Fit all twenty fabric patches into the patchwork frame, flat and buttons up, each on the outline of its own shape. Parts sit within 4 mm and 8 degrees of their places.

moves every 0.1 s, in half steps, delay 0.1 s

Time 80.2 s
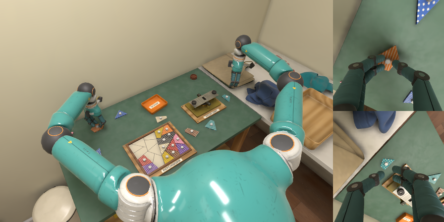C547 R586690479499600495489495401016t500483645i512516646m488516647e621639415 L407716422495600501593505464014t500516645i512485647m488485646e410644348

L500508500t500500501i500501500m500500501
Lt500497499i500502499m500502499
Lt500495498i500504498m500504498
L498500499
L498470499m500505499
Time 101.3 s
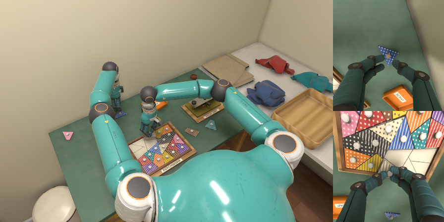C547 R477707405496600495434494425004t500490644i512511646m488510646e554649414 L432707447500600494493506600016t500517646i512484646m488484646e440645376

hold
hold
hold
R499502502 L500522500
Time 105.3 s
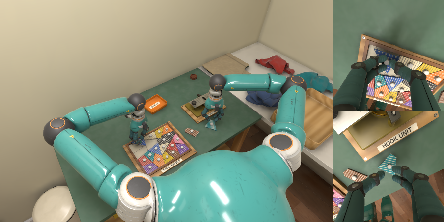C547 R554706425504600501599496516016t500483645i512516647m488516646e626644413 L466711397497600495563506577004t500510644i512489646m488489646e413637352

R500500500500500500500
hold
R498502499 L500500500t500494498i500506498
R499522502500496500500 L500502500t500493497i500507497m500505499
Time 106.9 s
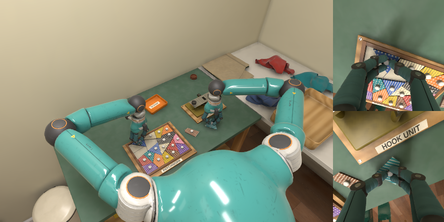C547 R554711426504600501598496519003t500490644i512510646m488510645e626648413 L466713398497600495563506577003t500509645i512490646m488490646e413639352

R500482500 Lt500508501i500494501m500494501
R500498500 L500500500
Lt500503500m500498500
R500498500 L500496500t500501500i500499500
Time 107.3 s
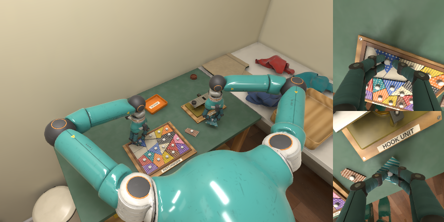C547 R554707426504600501598496519003t500490644i512509646m488510646e626645413 L466713398497600495563506577016t500517646i512484647m488484647e413639352

R500480500 L500480500
R498462499 L492466501500494500500
R493454497500502500500e494472501 L462468505500466500500
R479458494500506500500e485478506 L433480510500436500500
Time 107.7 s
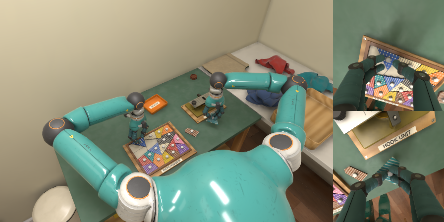C547 R554702425504600501598496519003t500490644i512509646m488510646e626643413 L464709398497600495559506580017t500518646i512484647m488484647e413637351

R448480481500514500500e455496520 L413488512500418500500
R419502470500524500500e426508530 L406492511500412500500
R407510466498528499500 L405492513499412502500
R407510466500528500500 L407492512500412500500
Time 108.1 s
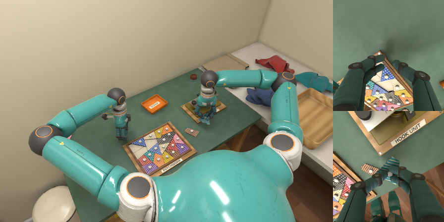C547 R541698421504600500600496506003t500490644i512509646m488510646e616641417 L445705400500600494501506600017t500518646i512484647m488484647e408635342

R405512464500528500500 L406498511500410500500
R405510464500528500500 L405496513502410501500
R407510463500528500500 L405496513500410503500
R408510464502528501500 L406498511499410502500e496496486
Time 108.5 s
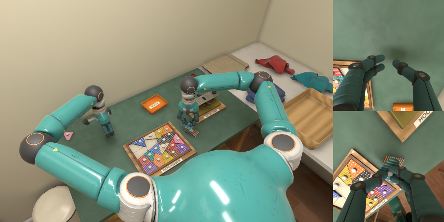C547 R521700413505600499599495485003t500490644i512509646m488510646e595644421 L424705403504600495438506578017t500518646i512484647m488484647e404635335

R407510466502528501500 L406498511500410500500e498494490
R407510466499528502500e408502490 L407498512502412501500
R408512464499528502500 L406502511500412500500
R408508464502528501500 L407500512500412500500
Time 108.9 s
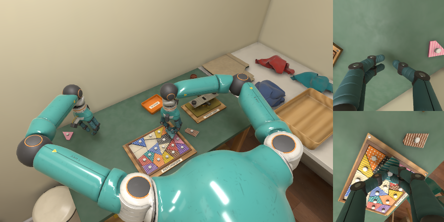C547 R500703404505600497593495464003t500490644i512509646m488510646e574646420 L404704405506600498402506521017t500518646i512484647m488484647e403634333

R412510465502528501500 L407504512499412502500
R417512469500526500500 L409506511500412503500
R432514476500520500500 L412508511502414501500
R453518482502514501500 L420508513502422501500
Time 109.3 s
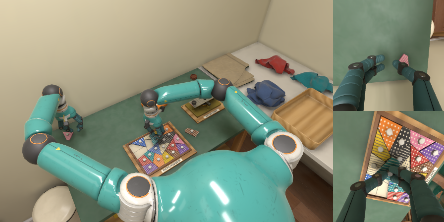C547 R482705397505600496584494446003t500490644i512509646m488510646e555647414 L383705408505600502411505455017t500518646i512484647m488484647e404637336

R476522491 L438510509499440502500
R494522498 L461508504499462502500
R501514498 L480504502502480501500
R501506498 L493502502502494501500
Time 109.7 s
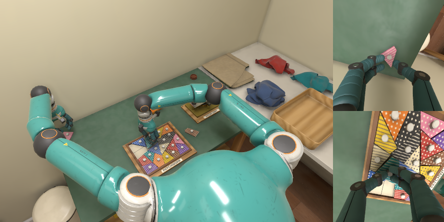C547 R477709395504600497581495442003t500490644i512509646m488510646e549649411 L372707409504600503434505425017t500518646i512484647m488484647e407641343

hold
L500500500
L500502500
Rt500506498i500496499m500496499 L498520499
R499504502t500505498 L497540497
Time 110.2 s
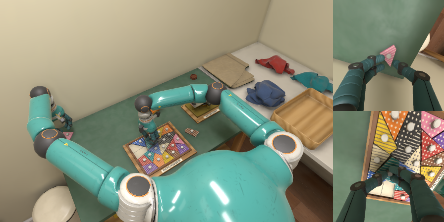C547 R477710395504600497582495442003t500490644i512509646m488510646e549650411 L371707409503600504436505424017t500518646i512484647m488484647e407642344

R499508502i500497499 L497544497
R500508500 L500536500t500496500i500505500m500505500
R500508500t500504498m500496498 L502524501t500495500
R500508500t500504499 L500512500t500495500i500506500m500505500
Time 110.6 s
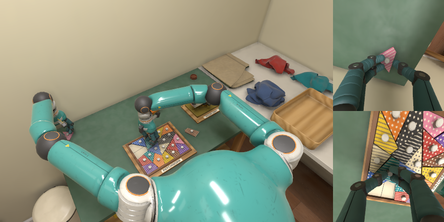C547 R477711395504600497582495442003t500490644i512510646m488511646e549650411 L370716409503600504436505424016t500517646i512484647m488485647e407646344

R500506500 L500506500t500498499i500502499m500502499
Rm500497499 Lt500495498i500504498m500504498
Lt500493497i500505498m500505498
R500500500t500503498i500498499m500498499 L500498497
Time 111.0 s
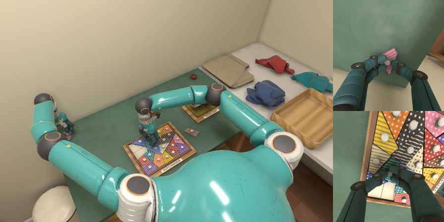C547 R477712395504600497582495442003t500490645i512510646m488511646e549651411 L371717409503600504436505424008t500514645i512488646m488490646e407647344

R500498500t500501500i500499500m500499500 L500468497t500494498m500503499
Rt500499500i500501500m500501500 L500438500
Rt500498500i500502500m500502500 L500450500
Rt500496500i500503500m500503500
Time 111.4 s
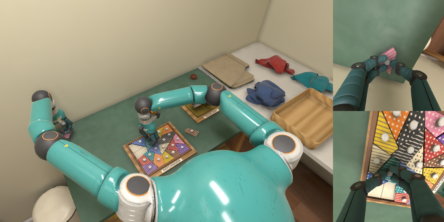C547 R477712395504600497582495442005t500489645i512511647m488511646e549651411 L370710409503600504436505424004t500511645i512489646m488491646e407643343

R500500500i500503500m500503500
hold
R500496500t500498500i500503500 L503498500500504500500
R500480500m500501500 L518494497500516500500
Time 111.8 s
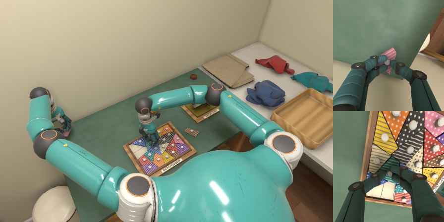C547 R477712395504600497582495442011t500485645i512514647m488514646e549651411 L370708409503600504436505424004t500511645i512489646m488491646e407642343

R504466501500496500500t500498500 L540488492500532500500e487472471
R524468509500470500500 L568486486500554500500e483468458
R547478515500442500500m500501500 L593488480500572500500
R562486519498424499500 L609490477500586500500
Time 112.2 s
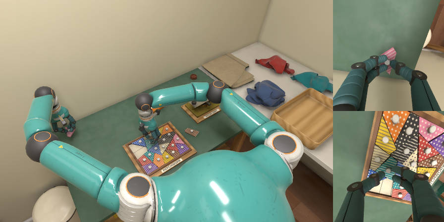C547 R479706396504600497587495450015t500483645i512516647m488515646e551648412 L379706407504600503419505442004t500511645i512489646m488491646e405638337

R565490522498416499500 L615492475498592499500
R566492523500412500500 L618494475498594499500
R568494521500414500500 L615496475498592499500
R568496521498414499500 L615498475498590499500
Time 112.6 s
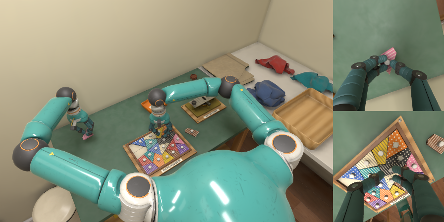C547 R493704401504600501599496509015t500483645i512516647m488516646e564646418 L404705402505600499400505505004t500511645i512489646m488491646e402634329

R568496524498414499500 L617500477498592499500e505488507
R568498524500414500500 L618502475500592497500
R568500521500414500500 L618502475500592497500
R568502521498412499500 L615506475498592499500
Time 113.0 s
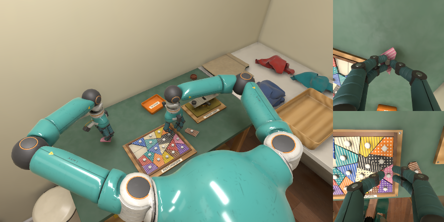C547 R506703405503600503579496561016t500483645i512516647m488516646e580646421 L426704397503600496422505562004t500511645i512489646m488491646e403632330

R566504523498414499500 L611508477498590499500
R565508522500418500500 L603510478498582499500
R559508520500426500500 L585512481500566500500i500505498m500503499e522506546
R543510514501442498500 L550522489500538500500e513504531
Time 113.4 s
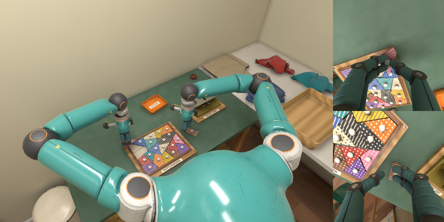C547 R523704411500600504518496598016t500483645i512516647m488516646e597646421 L454706392501600494486506599004t500511645i512489646m488491646e406634339

R526510509501462498500 L515530497
R513508503498482499500 L500522500
R503502503 L497508500500500497500
R500500500500500500500
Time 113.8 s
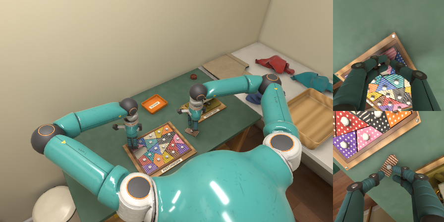C547 R529706413499600505488495599016t500483645i512516647m488516646e605647420 L460711390499600494503506600004t500511645i512490646m488492645e408636344

R500500500 L500500500
R500504500 Lt500494498i500506498m500503499
R500520500500502500500 L500502500500498500500m500504499
R498538499500504500500 L499502502500496500500
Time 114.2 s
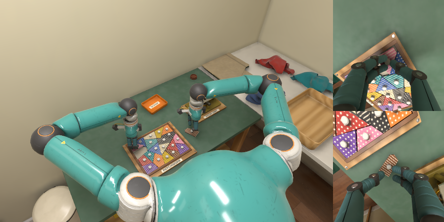C547 R529706413499600505487495599016t500483645i512516647m488516646e605647420 L460711390500600494503506600004t500511645i512490646m488492645e408636343

R500542500500504500500 L499506502
R500536500t500503500i500496500m500497500 L500508500t500496498i500505498m500502499
R500524500i500495500m500496500 L500510500
R500514500t500504500i500495500m500496500 L500508500
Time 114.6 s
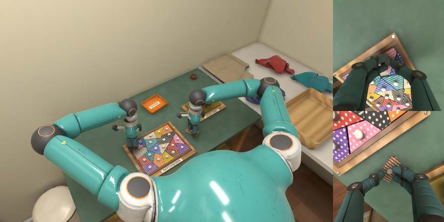C547 R529714413499600504490496599015t500484645i512515647m488516646e604651420 L460712390500600494502506600004t500511645i512490646m488492646e408636343

Rt500503501m500496500 L497506500
Rt500500501m500499500 L497504500
Rt500502499i500496498m500497499
R502500501t500504498i500494498m500495498 L499500502t500497499i500503499
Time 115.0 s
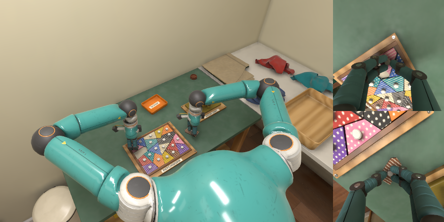C547 R529715413498600504490495599007t500488645i512512647m488512647e604652420 L460713390501600494502506600004t500511645i512490646m488492646e408637343

R500470500t500505497i500493497m500494497 L499498502t500499500i500501500m500501500
R500438500t500506498m500494498e500460500 Lt500501500i500499500m500499500
R500450500 L500498500t500502500i500498500m500498500
R500482500i500496499m500496499 Lt500503500i500497500m500496500
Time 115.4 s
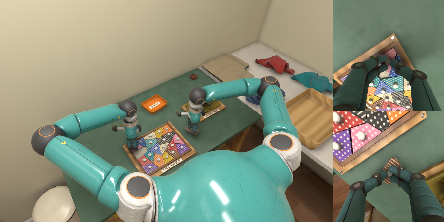C547 R529709413499600504490495599003t500489644i512509646m488510646e604648420 L459713391500600494502506600005t500512645i512489646m488492646e408637343

Lt500503500i500497500
Rm500495499
R498498499500502500500i500495498m500495498 L500498500i500498500m500496500
R488494493500510500500 L500488500t500501500
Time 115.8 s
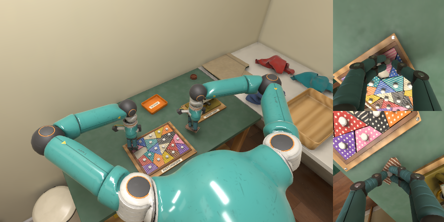C547 R529707413499600504490495599003t500489644i512509646m488510646e604647420 L459713390500600494502506600011t500515645i512486646m488488646e408637343

R473488489500522500500 L498478499
R448488476500544500500 L490468490500496500500t500501500i500499500m500498501
R424490464500566500500 L481462479500492500500t500505500i500495500m500495501
R407490456500580500500 L468460464500486500500t500513500i500487500m500487500
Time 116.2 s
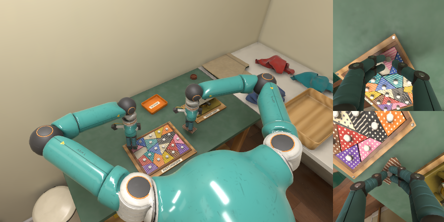C547 R525705411499600505503495600003t500489644i512509646m488510646e597646421 L459710390501600494501506600014t500516645i512485646m488485646e407635341

R401492453500584500500 L455460451500480500500m500488500
R400494452500588500500e386494485 L449462443499476502500t500508500
R403498452502588501500e391492476 L447466441499476502500
R400500452502588501500t500507497 L447468441500478500500
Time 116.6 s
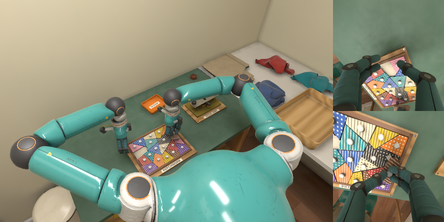C547 R503703400503600503565496576003t500489644i512509646m488510646e573646420 L450700380501600494486506599038t500528645i512473646m488474646e402630327

R401502453500588500500 L447468441500476500500
R404506453500588500500 L447474439498476499500
R406508454502584501500 L449476443500478500500
R416510460502574501500 L454482449499480502500
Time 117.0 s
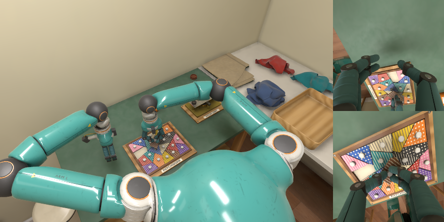C547 R484703391505600501596495528003t500489644i512509646m488510646e550646411 L440694368502600495471506595040t500529645i512472646m488472646e400626306

R433514469502560501500 L461490456497482500500
R463524483502536501500 L474496469498488499500
R489528494 L484500482500492500500
R502520501 L491502492
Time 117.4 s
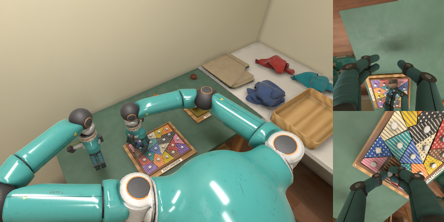C547 R467707382505600499597494476003t500490644i512509646m488510646e536648402 L430690357503600495457506590040t500529645i512472646m488472646e402625291

hold
hold
hold
R497502500
R497504500
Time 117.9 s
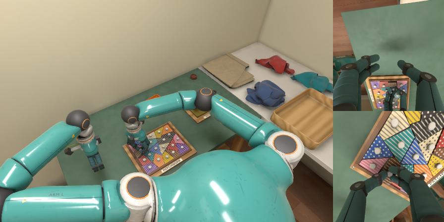C547 R467710382505600499597495475003t500490644i512509646m488510646e537650402 L429691356503600495455506589040t500529645i512472646m488472646e402625289

R498506499
R500508500
R500510500
R500508500
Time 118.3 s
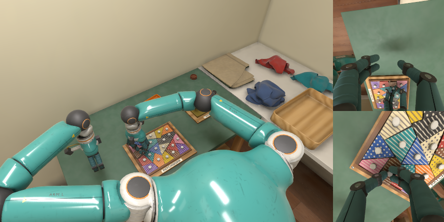C547 R466711382505600499597495475003t500490644i512509646m488510646e536650402 L429691356503600495455506589040t500529645i512472646m488472646e402625289

R500506500
hold
hold
Rt500505498i500497499m500496499
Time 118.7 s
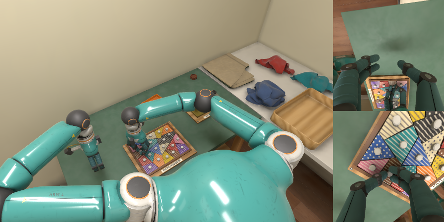C547 R466712382505600499597495475003t500490644i512509646m488510646e536651402 L429691356503600495455506589040t500529645i512472646m488472646e402625289

R500498500t500502500i500499500m500499500
Rt500499500i500501500m500501500
R500498500t500498500i500502500m500502500
Rt500497500i500503500m500503500
Rt500497500
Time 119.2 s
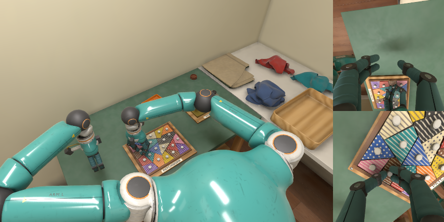C547 R466712382505600499597495475006t500488645i512510646m488512646e536651402 L429691356503600495455506589040t500529645i512472646m488472646e402625289

Ri500502500
R500496500i500503500m500502500
R500478500t500498501i500503500
R500454500i500503500
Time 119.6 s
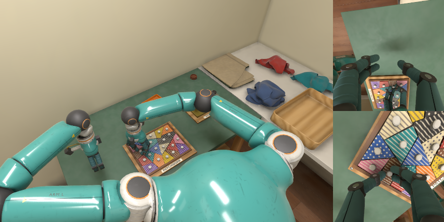C547 R466712382505600499597495475010t500485645i512512646m488514647e536651402 L429691356503600495455506589040t500529645i512472646m488472646e402625289

R500426500500502500500m500501500
R500410500t500495500i500505500m500504500
R500420500498502499500t500487500i500513500m500512500
R500444500m500512500
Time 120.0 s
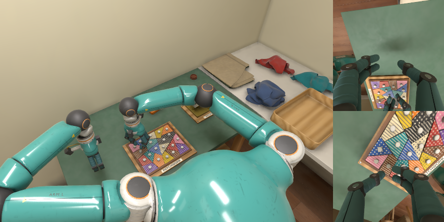C547 R466700382504600499597495475014t500484645i512515646m488515647e536643402 L429691356503600495455506589040t500529645i512472646m488472646e402625289

R500472500
hold
hold
hold
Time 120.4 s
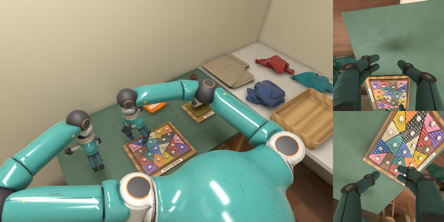C547 R466689382505600498596495474039t500471645i512527646m488527647e536638401 L429691356503600495455506589040t500529645i512472646m488472646e402625289

hold
hold
hold
hold
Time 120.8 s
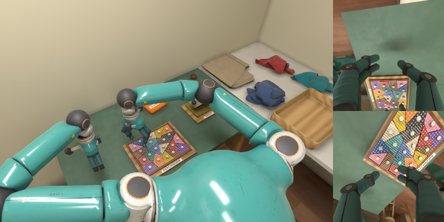C547 R466690382505600498596495474040t500471645i512528646m488528647e536638401 L429691356503600495455506589040t500529645i512472646m488472646e402625289

hold
hold
hold
hold
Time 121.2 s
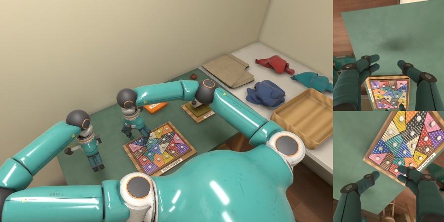C547 R466690382505600498596495474040t500471645i512528646m488528647e536638401 L429691356503600495455506589040t500529645i512472646m488472646e402625289

done
